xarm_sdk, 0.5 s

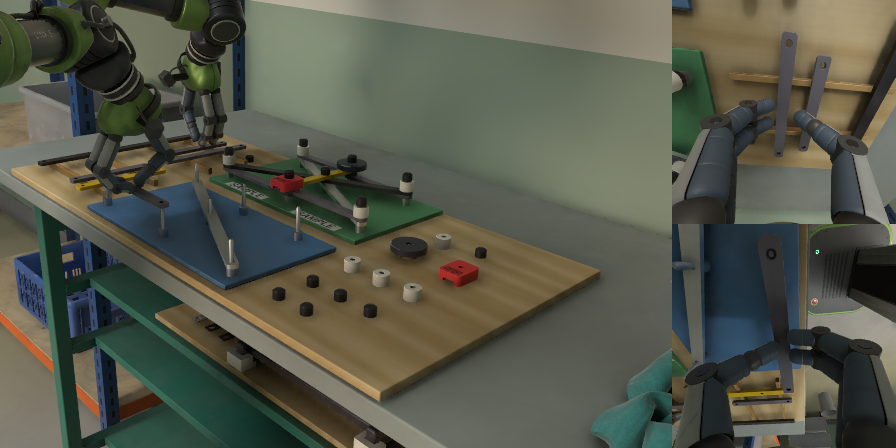R 342 -37 70, 0 9 -100, -100 0 0, 7, tips 0 -12 128, 12 12 131, -12 12 131. L 600 167 64, 0 0 -100, 0 100 0, 21, tips 0 19 145, 12 -18 147, -12 -18 147. Base. Camera -155 -964 429, 65 66 -37, 72 -69 4
right.set_servo_cartesian([342.4, -37.2, 69.9, -179.8, 5.4, -90.0])
right.set_gripper_position(44)
right.move_thumb(0.0, -11.8, 128.2)
right.move_index(11.5, 11.8, 130.7)
right.move_middle(-11.5, 11.8, 131.2)
left.set_servo_cartesian([599.6, 166.9, 64.0, 179.9, 0.1, 179.9])
left.set_gripper_position(139)
left.move_thumb(0.0, 19.5, 145.5)
left.move_index(11.5, -18.1, 146.7)
left.move_middle(-11.5, -18.4, 146.9)
base.move(0.0, 0.0, 0.0)

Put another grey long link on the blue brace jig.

right.set_servo_cartesian([342.3, -38.1, 65.1, -179.8, 5.4, -90.0])
right.set_gripper_position(0)
right.move_thumb(0.0, 2.1, 118.7)
right.move_index(11.5, 0.8, 124.7)
right.move_middle(-11.5, -0.3, 124.0)
left.set_servo_cartesian([599.6, 166.7, 61.1, 179.9, 0.1, 179.9])
left.set_gripper_position(137)
left.move_thumb(0.0, 19.1, 145.4)
left.move_index(11.5, -17.7, 146.6)
left.move_middle(-11.5, -18.3, 147.0)
base.move(0.0, 0.1, 0.0)
